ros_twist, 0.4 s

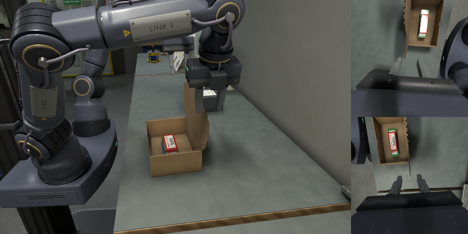R 507 -257 236, -3 26 -97, 99 13 0, 41. L 452 77 237, 3 -26 -97, -99 -12 0, 41. Base. Camera 419 -777 462, 1 90 -43, 100 -3 -3

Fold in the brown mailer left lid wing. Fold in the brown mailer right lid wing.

right_twist: {linear: {x: 0.002, y: 0.000, z: 0.001}, angular: {x: 0.00, y: 0.00, z: 0.00}}
right_gripper: {position: 0.041}
left_twist: {linear: {x: 0.012, y: 0.002, z: 0.000}, angular: {x: -0.02, y: 0.00, z: 0.00}}
left_gripper: {position: 0.041}
cmd_vel: {linear: {x: 0.000, y: 0.000}, angular: {z: 0.000}}
